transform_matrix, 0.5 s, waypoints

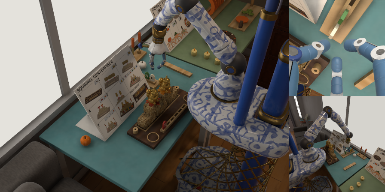R 496 -53 124, 0 17 -98, 1 -98 -17, 25, tips 0 -20 147, 18 10 147, -18 10 147. Base. Camera -260 1208 1320, 39 -60 -70, -84 -54 -1
matrix: 1.000 0.011 -0.001 0.496 0.011 -0.985 0.175 -0.053 0.001 -0.175 -0.985 0.124; gripper: 0.025; thumb: 0.000 -0.020 0.147; index: 0.018 0.010 0.147; middle: -0.018 0.010 0.147
base: 0.000 0.000 0.000

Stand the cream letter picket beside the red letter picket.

matrix: 1.000 -0.008 0.003 0.499 -0.008 -0.984 0.179 -0.038 0.001 -0.179 -0.984 0.101; index: 0.018 0.011 0.147; middle: -0.017 0.011 0.147
